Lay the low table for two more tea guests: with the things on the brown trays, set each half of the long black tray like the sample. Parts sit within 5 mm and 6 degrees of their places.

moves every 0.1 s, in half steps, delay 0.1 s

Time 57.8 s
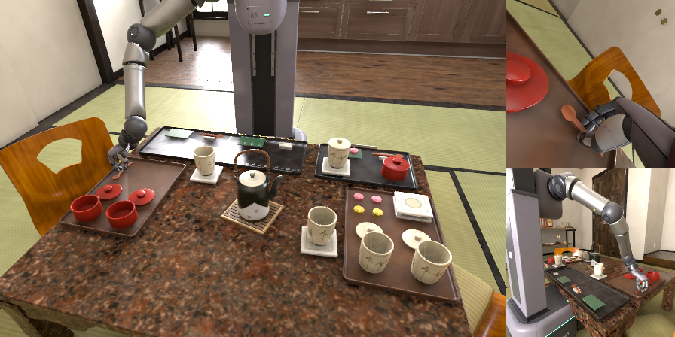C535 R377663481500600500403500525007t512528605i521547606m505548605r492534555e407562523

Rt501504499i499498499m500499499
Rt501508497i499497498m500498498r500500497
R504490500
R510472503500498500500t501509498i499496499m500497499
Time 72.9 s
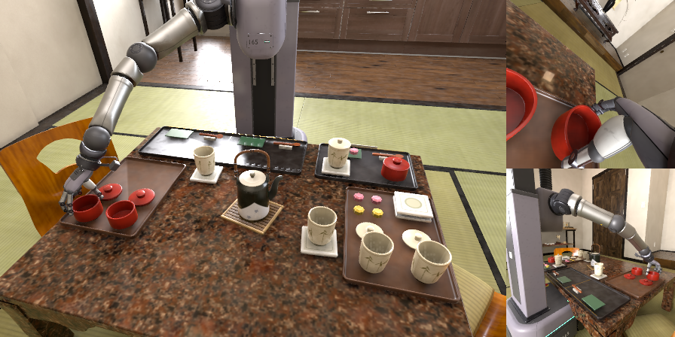C535 R371655427500600500430500429077t513494604i520583605m505583605r492534555e410572503

Rt500505501i500499500m500498500
Rt500513502i500494501m500495500r500500499
Rt500522502i500490501m500491500r500500497
R502496500t500524502i499489502m500489500
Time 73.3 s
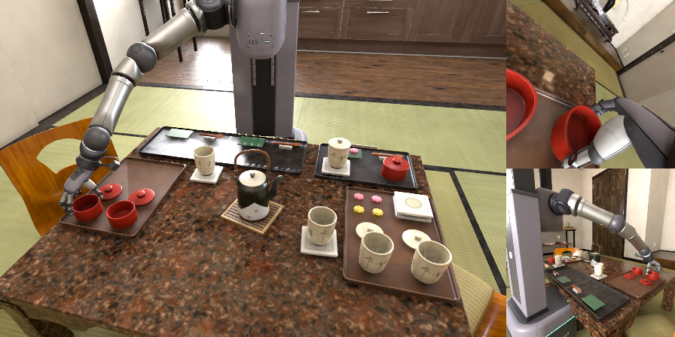C535 R371655427500600500430500429075t513495604i520583605m505582605r492534555e410572503

R502484500t501524501i499488502m500488500
R504470502t501523501m500487500r500500498
R515454515502494500500t501522501r500500498
R531446533502488500500r500500498
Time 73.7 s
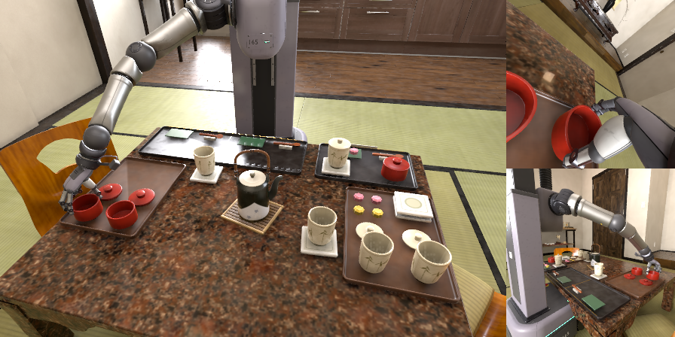C535 R371652427500600500430500428073t513497605i520583605m505582605r492534551e408569505

R555440557500478500500
R573442575500470500500r500500498
R588452592500464498500
R597464601500462498500
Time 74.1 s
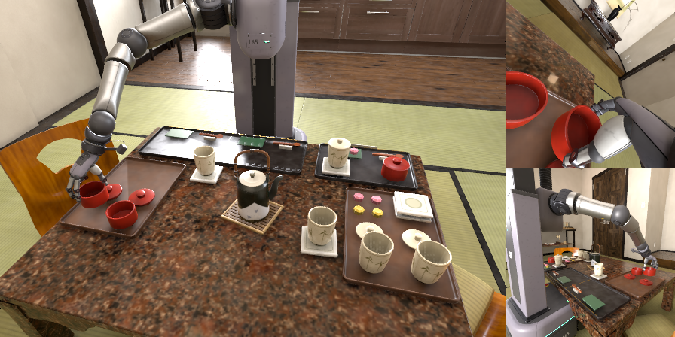C535 R379644435499600500439500421073t513497605i520583606m505582605r492534549e399559520

R601478608500462498500r500501498
R602490610500462498500
R602500610500462498500
R602506610500460498500
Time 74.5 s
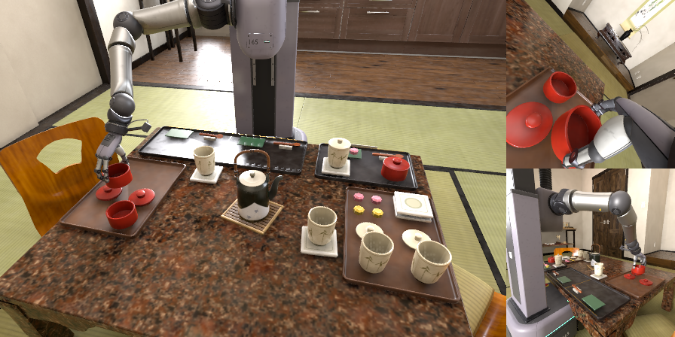C535 R394641452500600500457500410073t513497605i520583606m505582605r492535547e395552535

R602506610502460500500r500501500
R602504610502460500500
R602504610502462498500
R602504610500462498500
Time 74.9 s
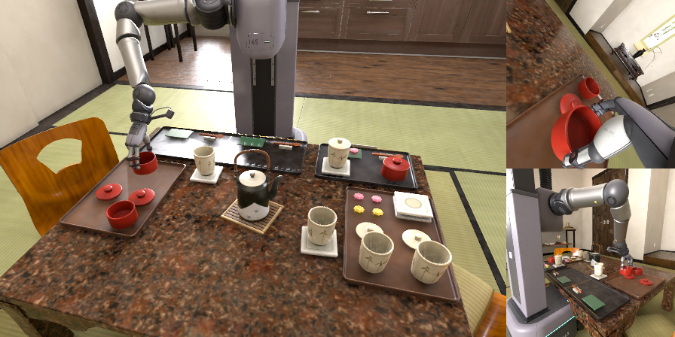C535 R410642469499600500477500403073t513497605i520583606m505582605r492536547e395546545

R601508608500462498500e505474535
R601510608500462498500e506480525
R601512608500462498500
R601514606500462500500
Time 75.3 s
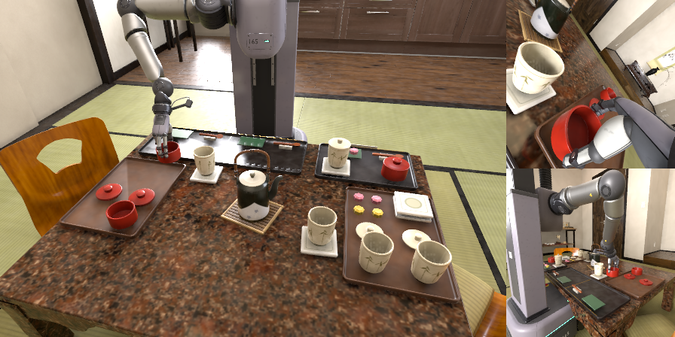C535 R428644489500600500501500400073t513497605i520583606m505582605r492536547e395543549

R599518604500462500500
R593520599500464500500
R579522584500470498500
R562522566500478498500
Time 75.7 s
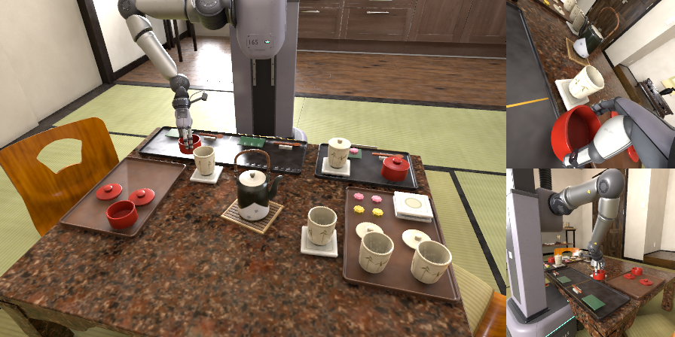C535 R441646504499600500518500402073t513497605i520583606m505582605r492536547e395545549

R538518542500486500500
R522514522502492500500
hold
R504504502
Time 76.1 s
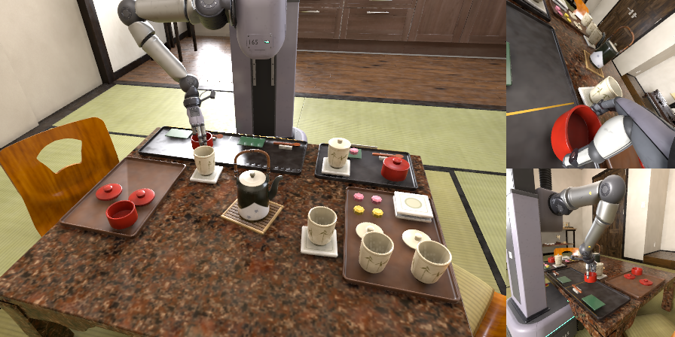C535 R447649510500600500526500404073t513497605i520583606m505582605r492536547e395548547

hold
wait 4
R500500498
Ri498488501m501487500
hold
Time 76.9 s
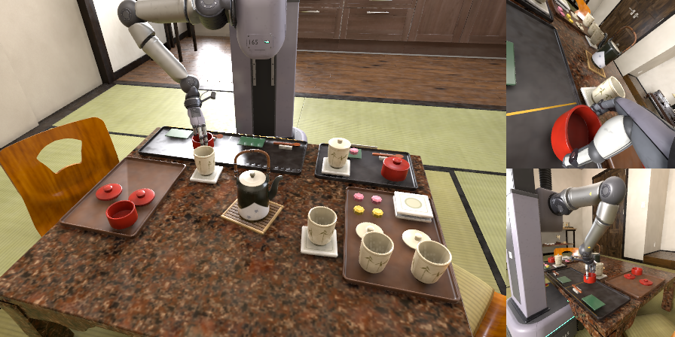C535 R447650511500600501526501404073t513496605i520583605m505582605r492536547e395548547

hold
R500514500
R500528500
R500532498
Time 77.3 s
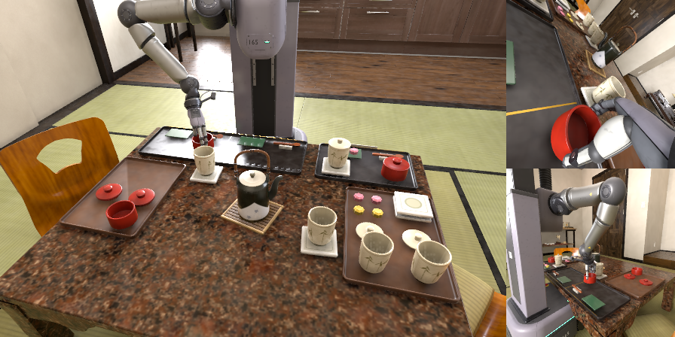C535 R447652511500600501526501404073t513496605i520582605m505582605r492536547e395549546

R500526498
R502516498
hold
hold
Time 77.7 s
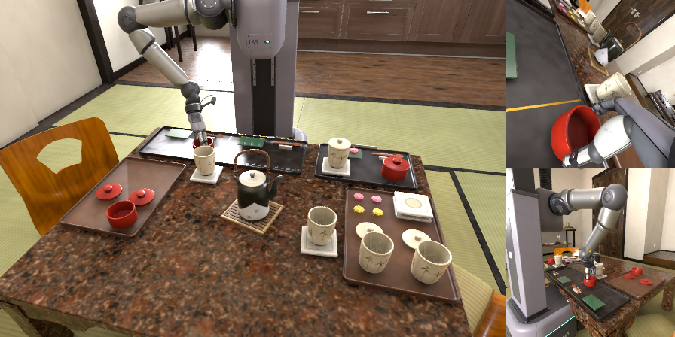C535 R447655510500600501527501404073t513496605i520582605m506582605r492536547e395553543

R500500500
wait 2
Rt500511501i499494501m500494500
Rt500499500i500499500m500499500
Rt500499500i500502500m500502500
Rt500498500i500503500m500503500
Rt500498500i500504500m500504500
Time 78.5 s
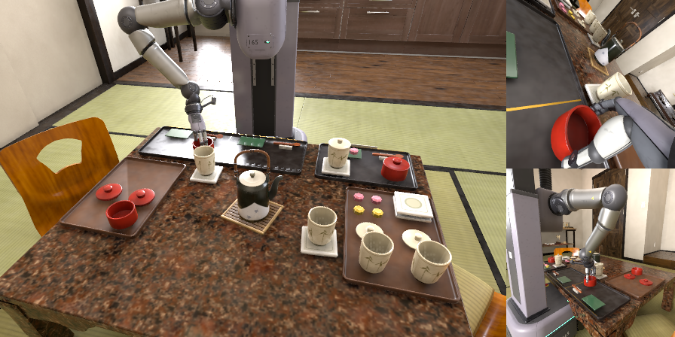C535 R447655510500600501526501404079t513493604i520585605m505584605r492536547e395553543

Rt500496499i500504499m500505500r500499502
Rr500499504
Rr500498505
Rm500501500r500499505
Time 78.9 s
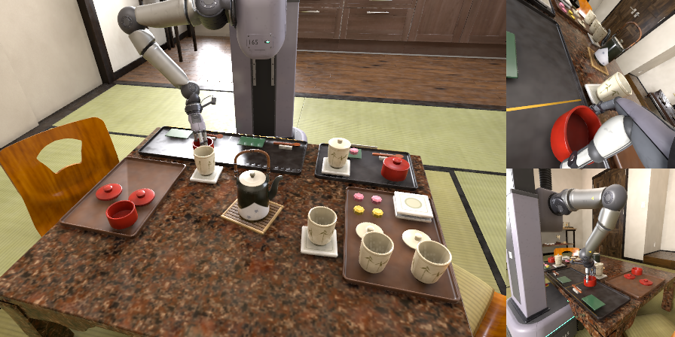C535 R447655510500600501526501404081t512490603i520586605m505589605r492534551e395553543

Ri500504499r500500504
hold
hold
Ri500501500r500500501
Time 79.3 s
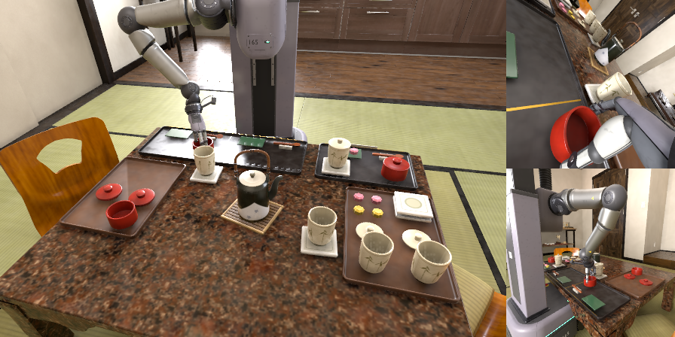C535 R447655510500600501526501404081t512489603i520590604m505589605r492534555e395553543

hold
Ri500499500
hold
hold
hold
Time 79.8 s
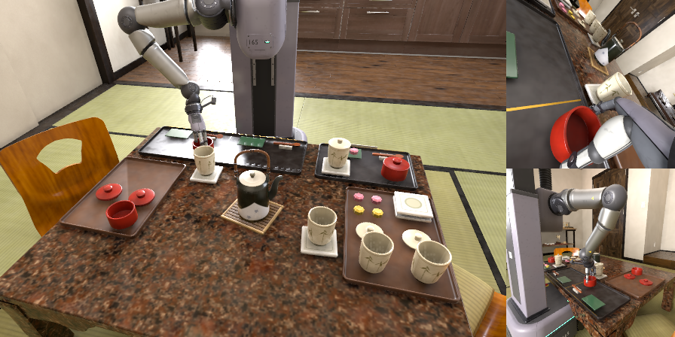C535 R447655510500600501526501404081t513489603i520586605m505589605r492534555e395553543

hold
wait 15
R500486500
R500462500
R493444487498502500500
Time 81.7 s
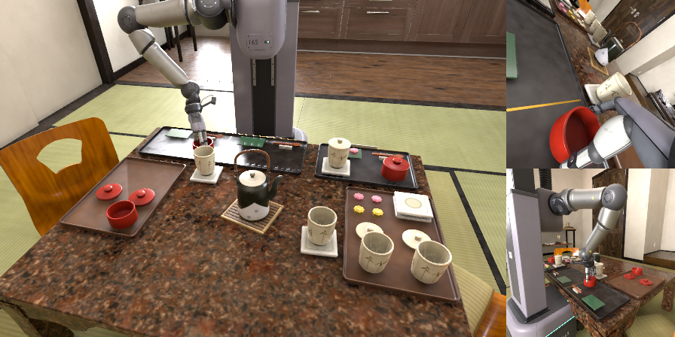C535 R447652510500600501526501404081t513489603i520586605m505589605r492534555e395551544

R477442468498508500500
R455450442500516500500
R437460416500524500500
R427468399500528500500
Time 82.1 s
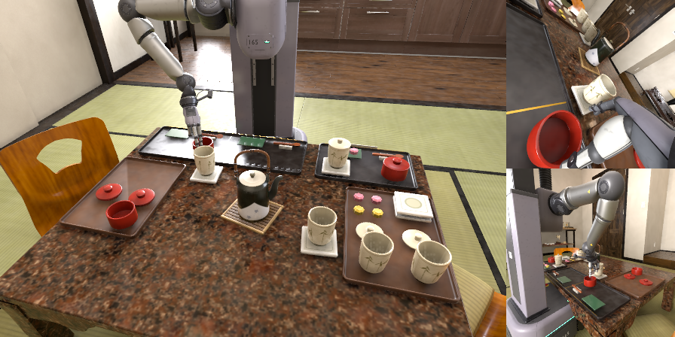C535 R441645503500600500520500402081t513489603i520586605m505589605r492534555e395544550

R422472388500532500500
R420478382500532500500
R425482379500532500500
R429488373500532500500
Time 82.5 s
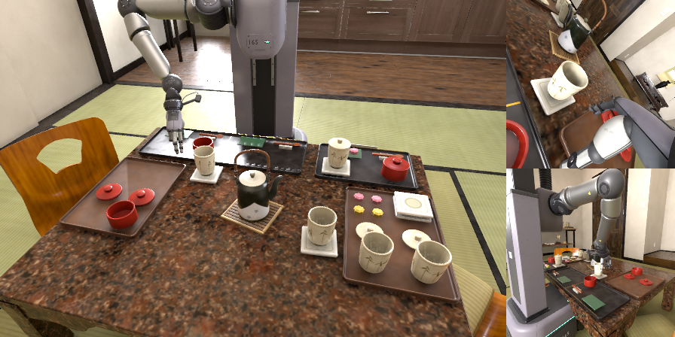C535 R429642485500600501503501400081t513489603i520587605m505589605r492534555e395544549

R436492370500534500500
R440496368500534500500
R442498368500534500500
R442502368498532500500
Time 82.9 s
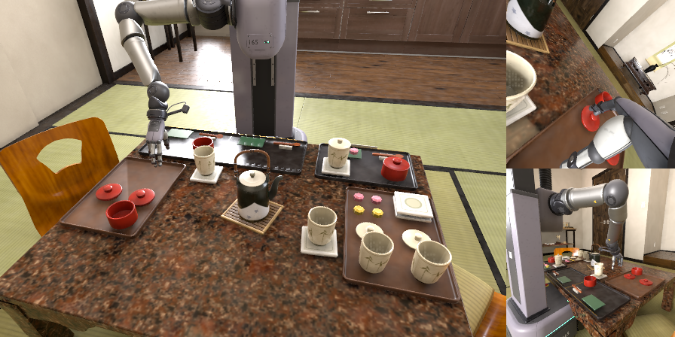C535 R419641464500600501484501401081t513489603i520587605m505589605r492534555e395550539

R442504368498532502500e512550419
R442506368500532502500e518552415
R444510368500532500500
R446512370500530500500
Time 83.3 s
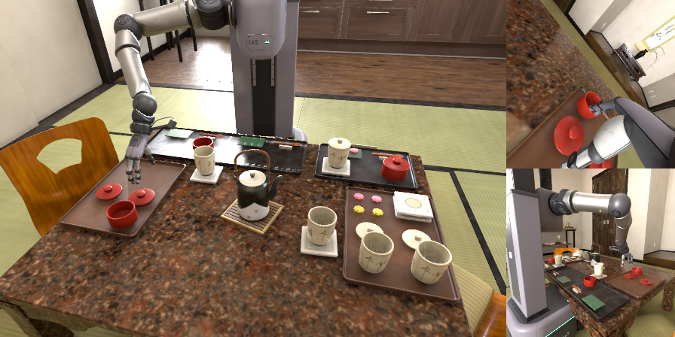C535 R409642443500600501467501405081t513489603i520587605m505589605r492534555e397558525

R445514372498528500500
R452516385498526502500
R460518408498520502500
R474516435500514502500
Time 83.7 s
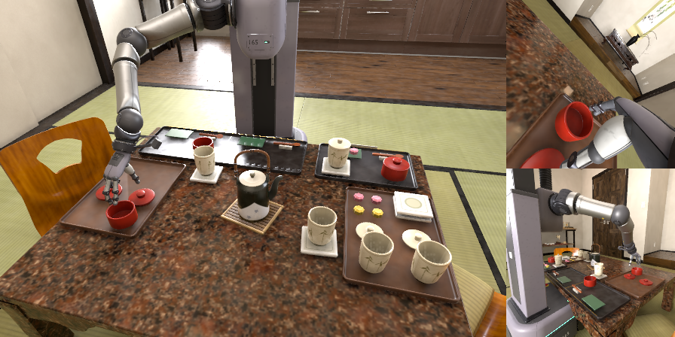C535 R402645424501600500454501411081t513489603i520587605m505589605r492534555e404564510

R483514462500510502500
R492508481
R497504492
hold
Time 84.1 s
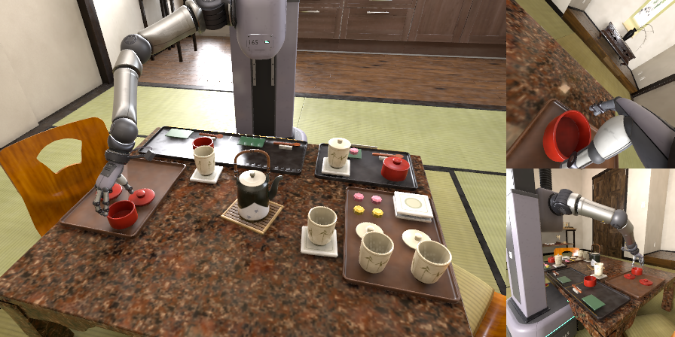C535 R399647419500600501450501413081t513489603i520588605m505589605r492534555e407566505

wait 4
R500498502
hold
hold
R502498502
hold
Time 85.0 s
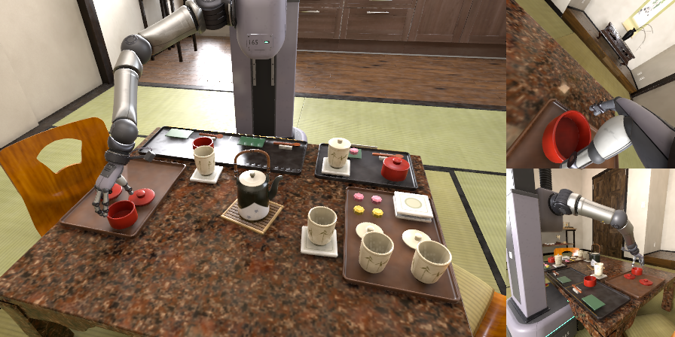C535 R399648419500600500450500413081t513489603i520588605m505589605r492534555e407566505

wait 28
R502510500
R502524500
R504536500
R502538502
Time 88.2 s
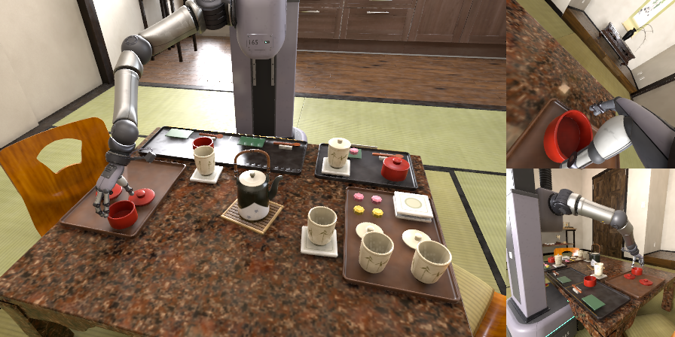C535 R399650419500600500450500413081t513489603i520588605m505589605r492534555e408568504

R504532500
R502522502e510518497
hold
hold
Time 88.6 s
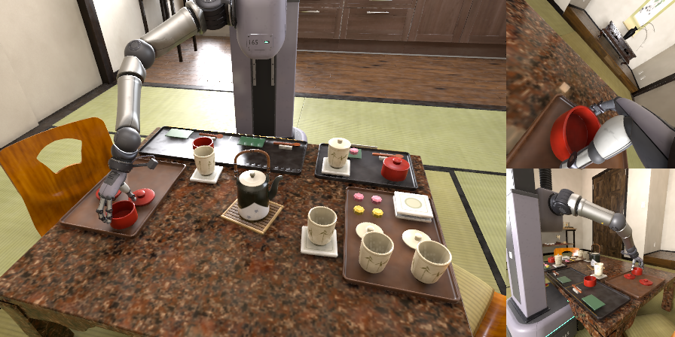C535 R400655419500600500450500413081t513489603i520588605m505589605r492534555e410571503

R500500500
hold
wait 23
Rt500510502i500495501m500495500
Ri500495501
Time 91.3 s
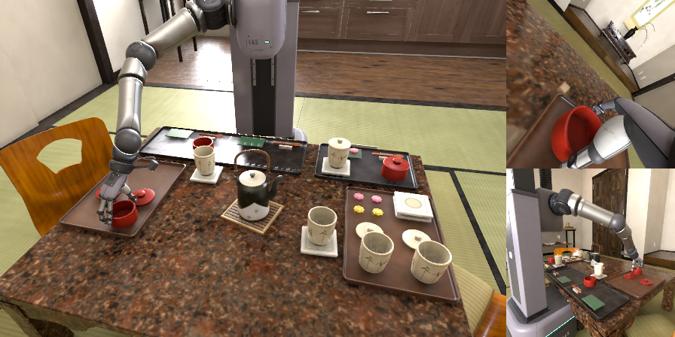C535 R400655419500600500450500413081t513490603i520588605m505589605r492534555e410571503

Rt500507501i500498500m500495500
Rt500502500i500502499m500495500
Rm500495500
Rt500502501m500495500
Rt500509502i500499500m500498500
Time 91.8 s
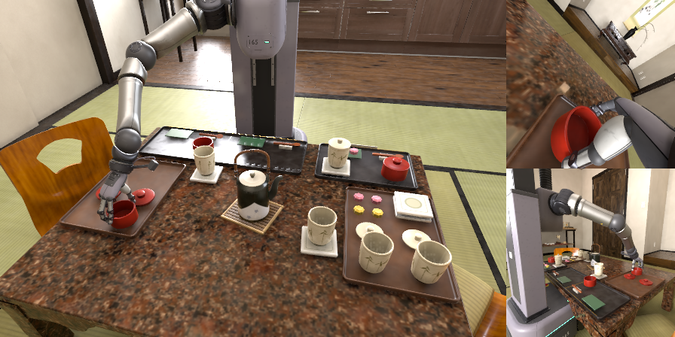C535 R400655419500600500450500413078t513493604i520585606m505582605r492534555e410571503

Rt500519502i500495501m500495500r500500498
Rt501527502i499492502m500491500
Rt501525501i499492502m500490500r500500497
R500496500i499491502
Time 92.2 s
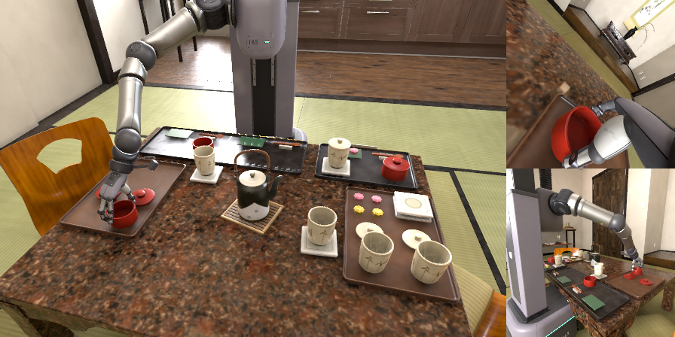C535 R400655419500600500450500413075t512496604i520584606m505582605r492534553e410571503

R500482500t501523501m500489500r500500498
R508466503500496500500r500500498
R529450513500488500500
R558444523500480500500r500500498
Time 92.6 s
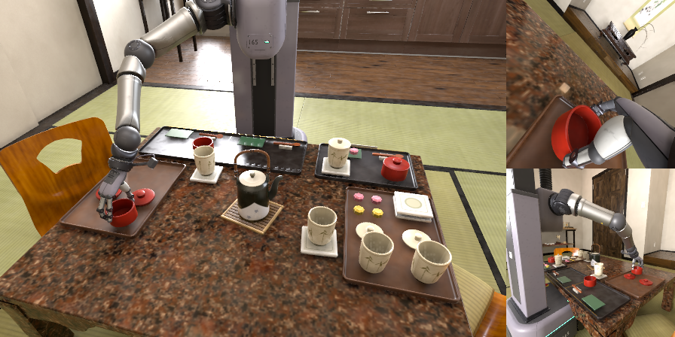C535 R402650420500600500453500412075t513497604i520585606m505583605r492534551e408569505

R587442536500470500500
R610444544500462500500r500500498e468470547
R626448552500456500500e472474544
R633452556500454500500e478482538
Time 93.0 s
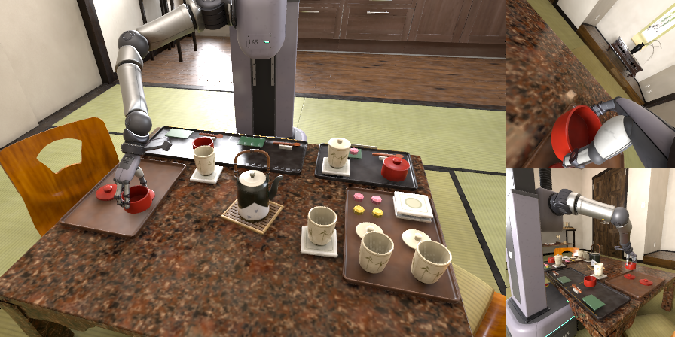C535 R419642427500600500472500404075t513497604i520585606m505583605r492534549e403563512

R635460561500452500500t500521501r500501499
R637466565500452500500
R638474567500452498500
R638480571502454498500r500501499
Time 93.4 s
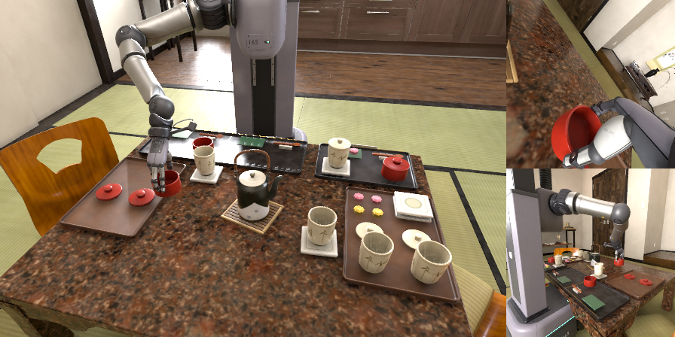C535 R440637437500600500498500400075t512497604i520585606m505583605r492535548e400561516

R636486573502454498500
R636492575500454500500e504514496
R634494577500454500500e509520491
R631498580500452500500e511524487
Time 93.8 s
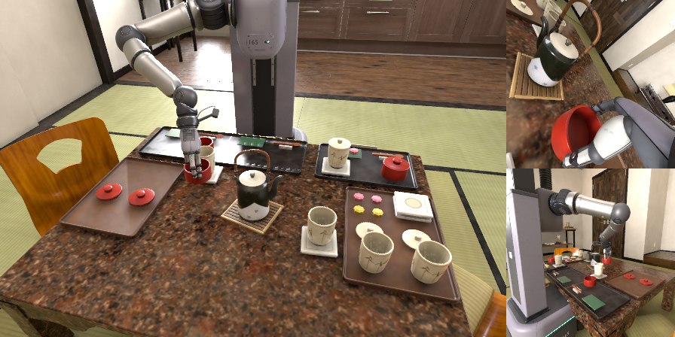C535 R459636448500600500520500402075t512497604i520585606m505583605r492536547e401563515

R629502582500452500500e516528479
R629506586500452500500e520532474
R627510586500452498500e529538469
R627514586500452498500e536544463
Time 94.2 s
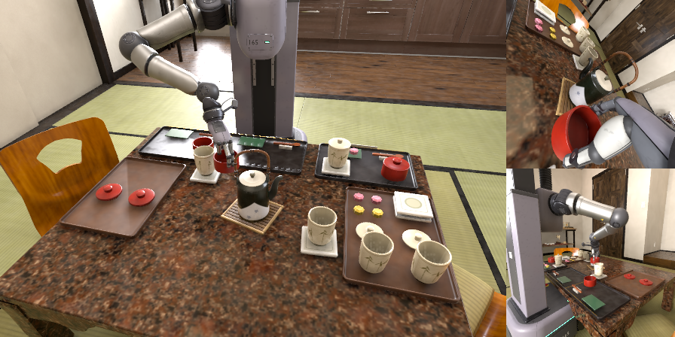C535 R479636461499600500545500411075t512497604i520585606m505583605r492536547e404567511

R627520586502452500500e544550458
R627524584502452500500e555556453
R627526584500452500500
R625532582500454500500
